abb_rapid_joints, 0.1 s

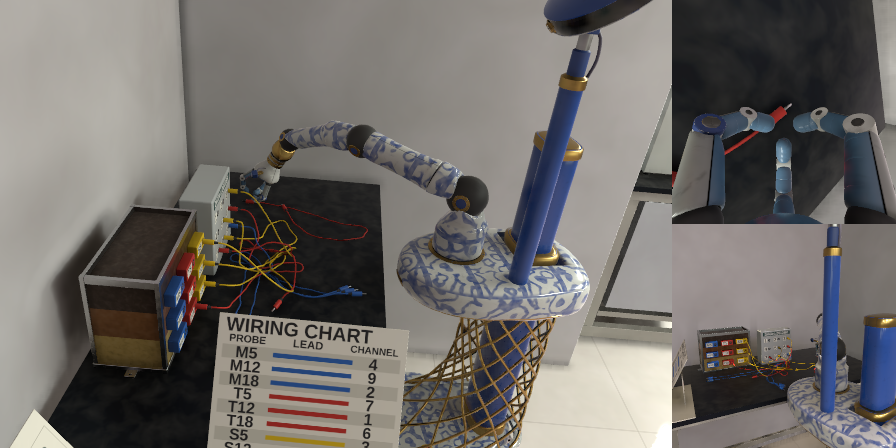R joints 38 73 -24 45 55 48 -4, 622 -488 27, 50 -9 -86, 29 -92 27, 25, tips 0 -20 133, 18 10 133, -18 10 133. Torso joints 568. Base. Camera 678 1334 990, -17 -85 -50, -99 15 7
MoveAbsJ [38.1,73.1,-24.1,44.7,55.2,47.7,-4.5], vmax, fine, tool0;
g_MoveTo 24.8;
Set_thumb [0.0,-20.3,133.0];
Set_index [17.5,9.9,132.8];
Set_middle [-18.1,10.2,132.8];
Set_torso [568.5];
Set_base [0.0,0.0,0.0];

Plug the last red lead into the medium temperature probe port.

MoveAbsJ [37.0,74.4,-24.1,44.8,55.5,45.4,-2.9], vmax, fine, tool0;
g_MoveTo 24.6;
Set_thumb [0.0,-21.1,133.3];
Set_index [17.4,9.8,132.7];
Set_middle [-18.0,10.5,133.2];
